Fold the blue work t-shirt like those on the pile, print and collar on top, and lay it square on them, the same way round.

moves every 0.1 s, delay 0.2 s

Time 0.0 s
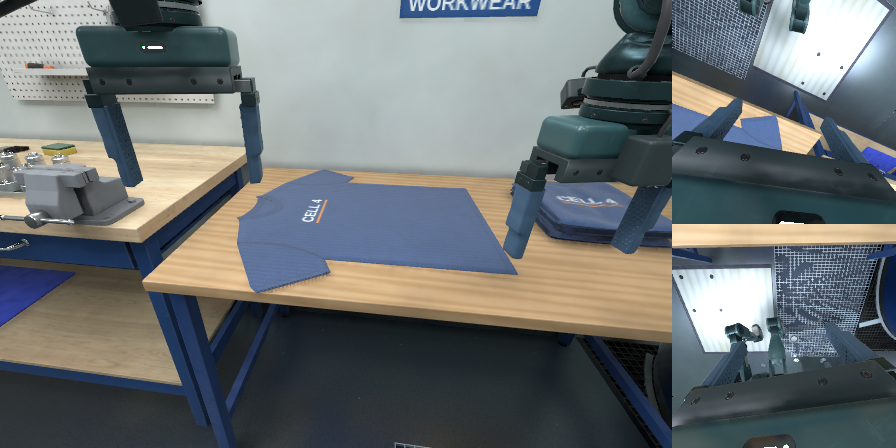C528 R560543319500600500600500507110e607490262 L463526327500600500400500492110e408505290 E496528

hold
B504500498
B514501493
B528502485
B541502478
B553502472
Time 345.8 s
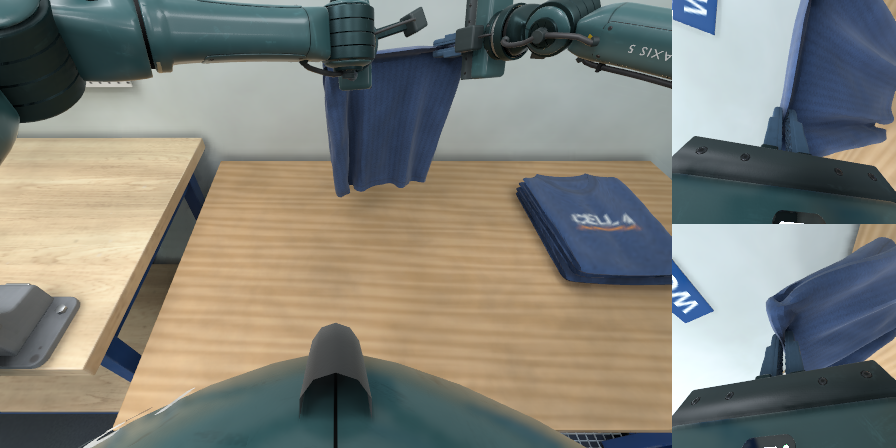C548 R546552410459539582507592460006e604525298 L509552404514539591507591460007e439519314 E500548

R504499516505503501500e491501507 L498500519505502501500
R504499516506503501500 L498500518505502501500
R503499515505503501500 L497500518505501501500
R503499514505503501500 L498500517505501501500
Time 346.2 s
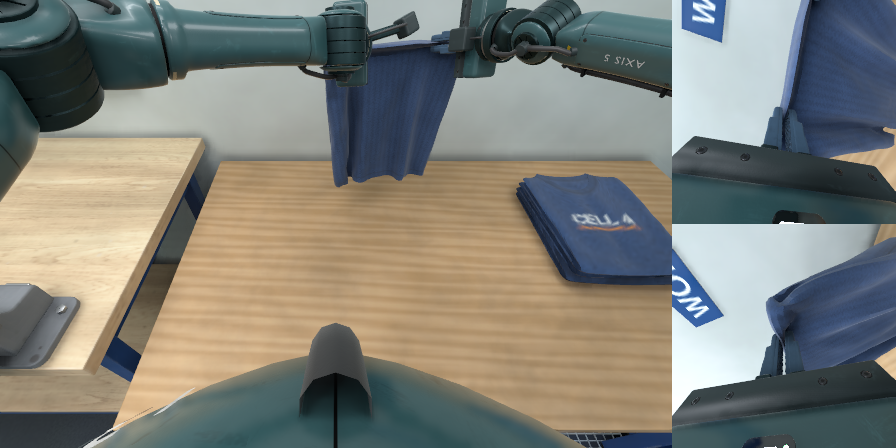C548 R546552415461533586504594466006e601526300 L510552411517534593505594465007e441522315 E500548

R504499515505503501500 L498499517505501501500
R504500515504503500500 L498499517505501501500
R503498514504502500500 L498499517504501501500
R503499514504502500500 L498500516504501500500
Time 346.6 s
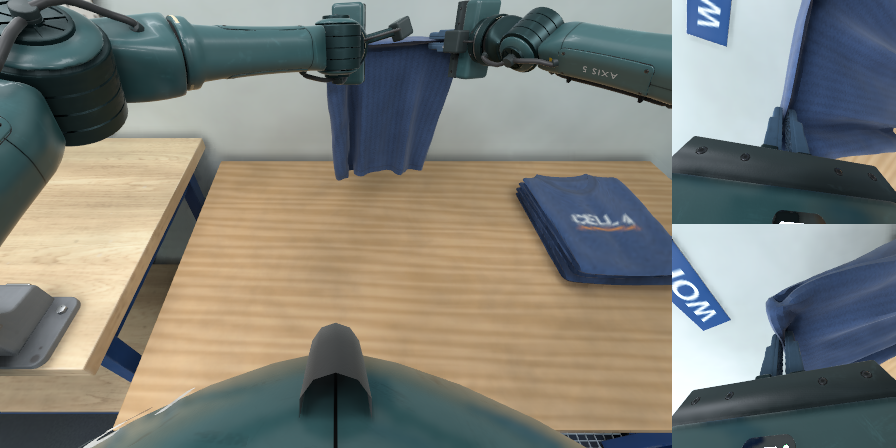C548 R547552421463527589502596472006e598529303 L510552417519528594503596471007e444525315 E500548

R503500514504502501500 L498499515504501500500
R504499514504502501500 L498500515504501500500
R503499513503502500500 L497499515503501501500
R503500512502502500500 L498499514503501501500
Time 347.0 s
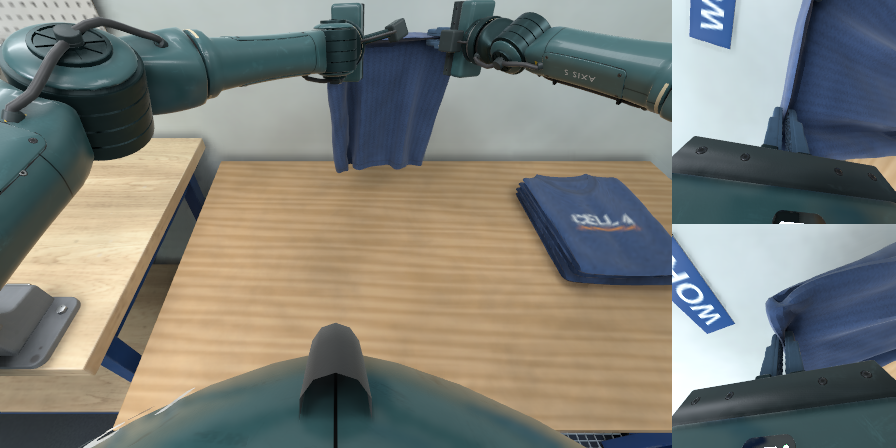C548 R547552426465523591501597476006e593531306 L510552424521523595502597476007e449529316 E500548

R502499512503502501500e484491507 L497499513503500501500
R502500512e479486508 L497500513
R502497512502501500500e475482507 L497499512502499500500
R504495508e482486505
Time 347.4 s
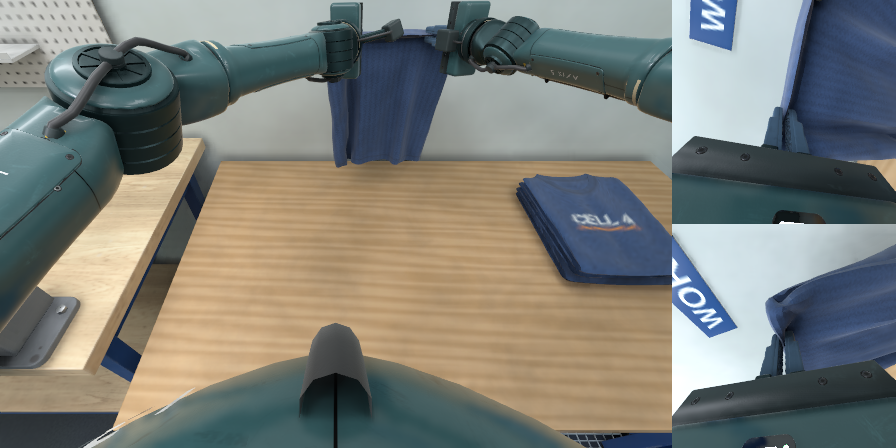C548 R547552431466520592501598480006e588529309 L510551429523520595501598479007e454532315 E500548

R503495504 L498499503
hold
hold
L497500501
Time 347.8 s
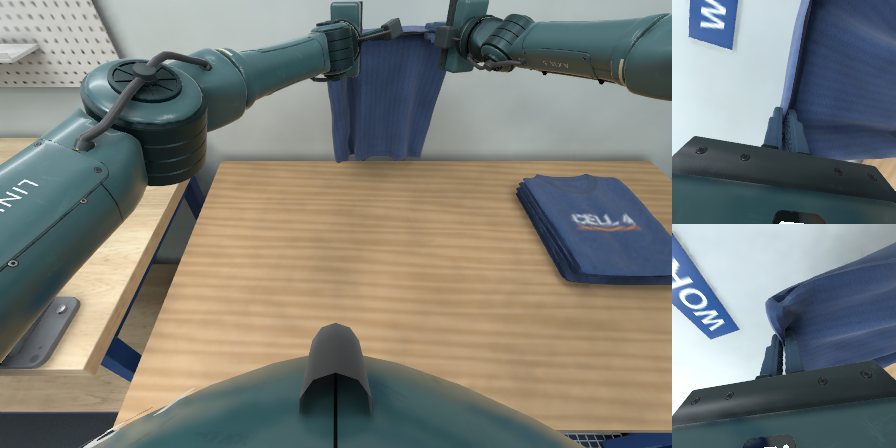C548 R547552433467519592501598480006e580524311 L510551431523519596502598480007e460535314 E500548

hold
hold
hold
hold
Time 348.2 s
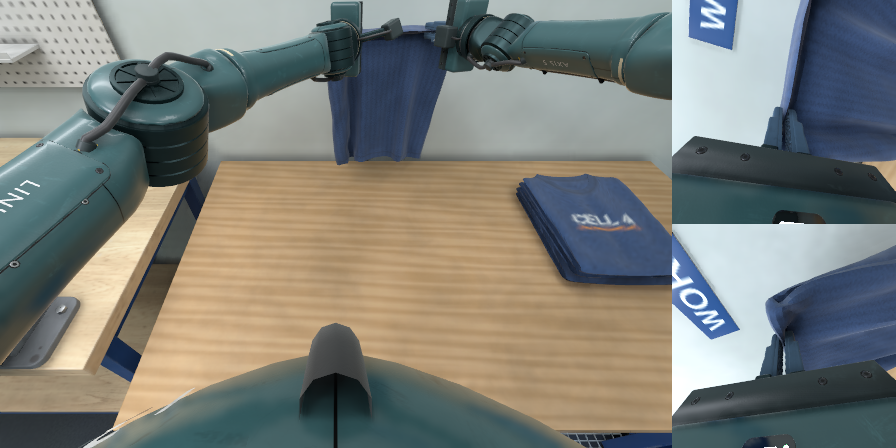C548 R547552433467519592501598480006e580524311 L510552431523519596502598480007e460535314 E500548

hold
hold
hold
hold
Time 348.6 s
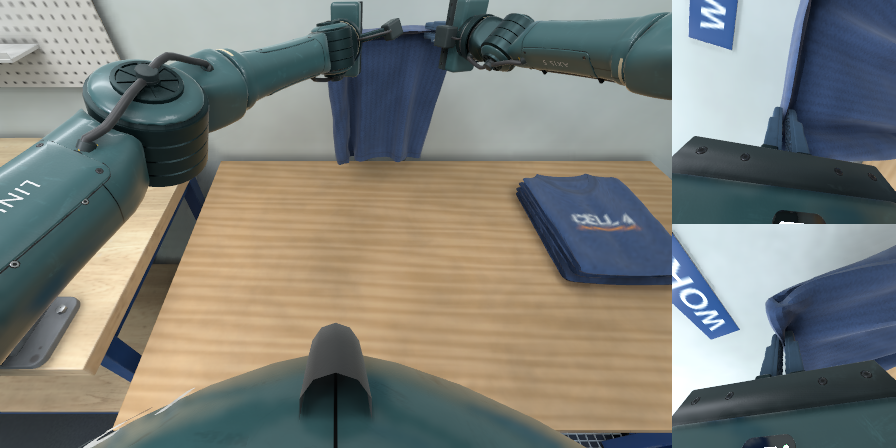C548 R547552433467519592501598480006e580524311 L510552431523519596502598480007e460535314 E500548

hold
hold
hold
hold
hold
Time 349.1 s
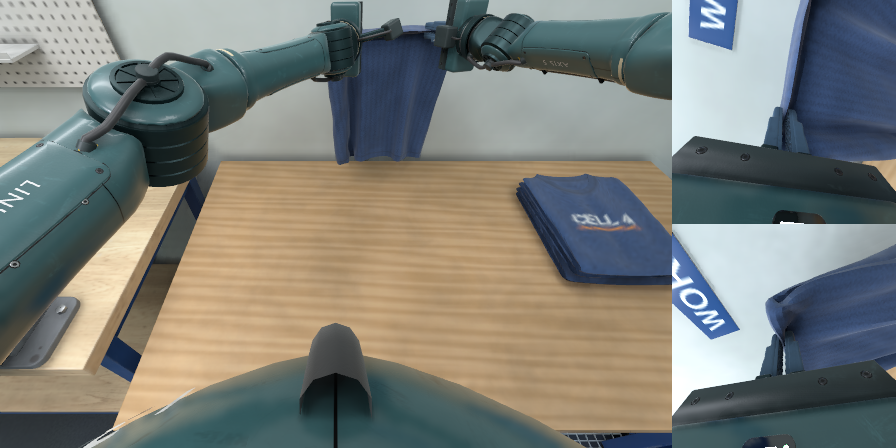C548 R547552433467519592501598480006e580524311 L510552431523519596502598480007e460535314 E500548

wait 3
B500498500
B501495500
B501491499
B501488499
B501485499
B501483499
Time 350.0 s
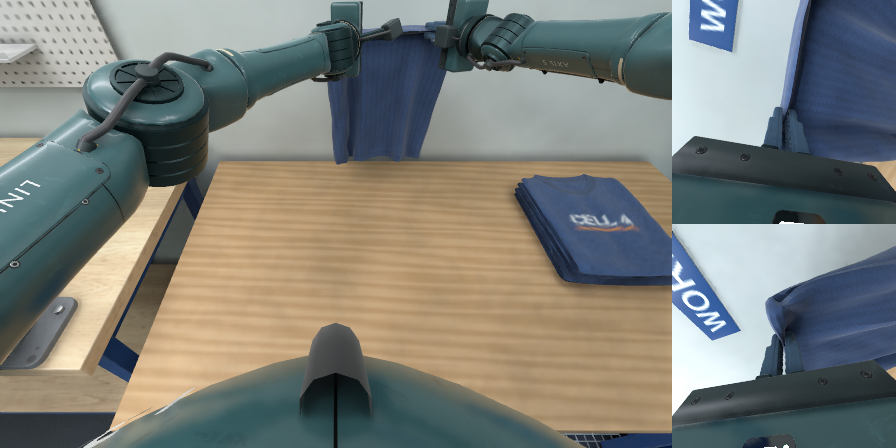C548 R547552433467519592501598480006e581524311 L510552431523519596502598480007e461535314 E500548

B501480499
B502477499
B502475499
B502473498
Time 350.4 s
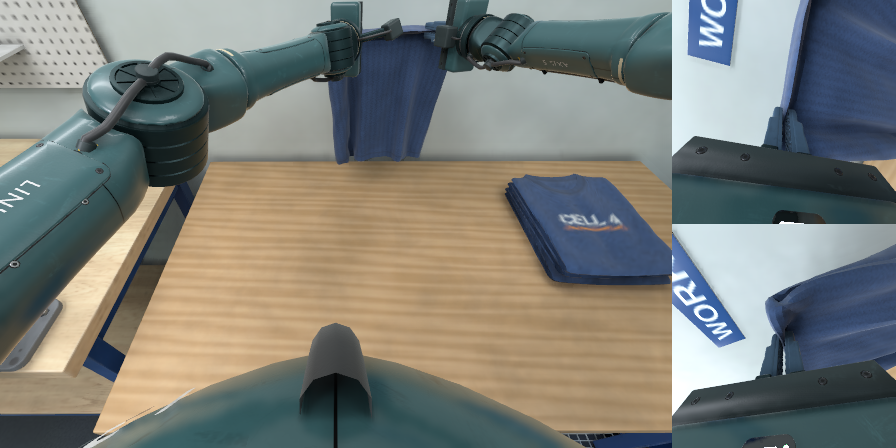C548 R547552433467519592501598480006e582524311 L510552431523519596502598480007e462535314 E500548

B502471498
B503468498
B503466498
B503465498
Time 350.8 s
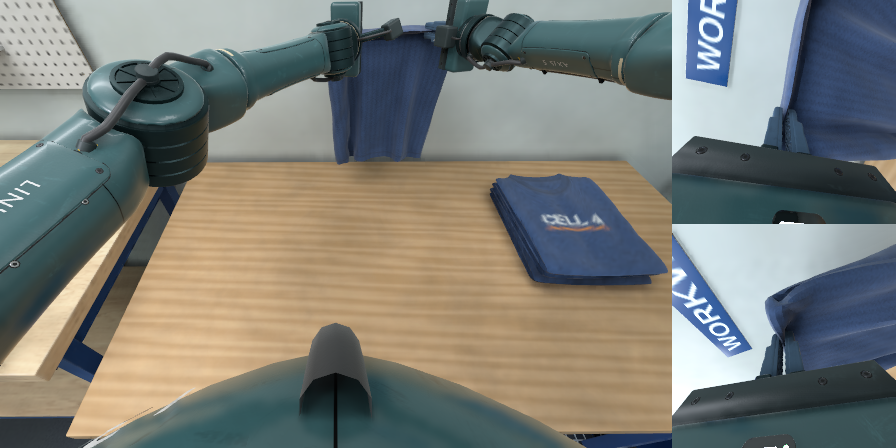C548 R547552433467519592501598480006e581524311 L510552431523519596502598480007e460535314 E500548

B503464498
B503463498
B503461498
B503460497
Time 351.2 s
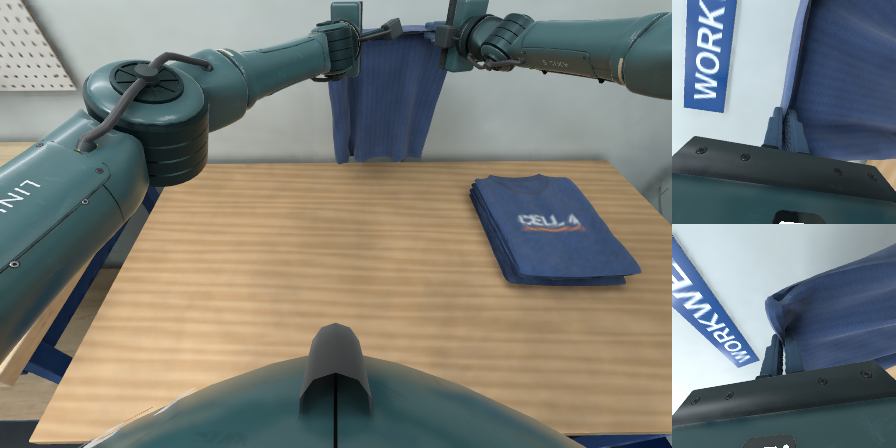C548 R547552433467519592501598480006e580524311 L510552431523519596502598480007e460535314 E500548

B503459497
B503458497
B503458498
B503458498
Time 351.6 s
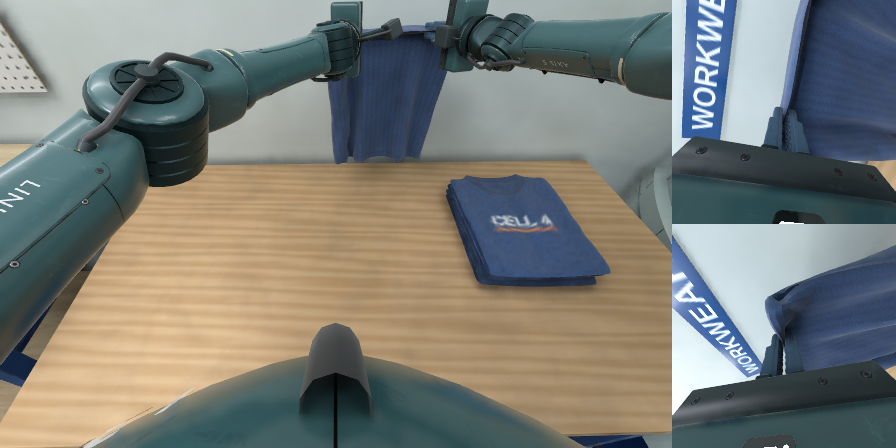C548 R547552433467519592501598480006e583524311 L510552431523519596502598480007e462535314 E500548

B503459498
B503458498
B503459497
B503460497
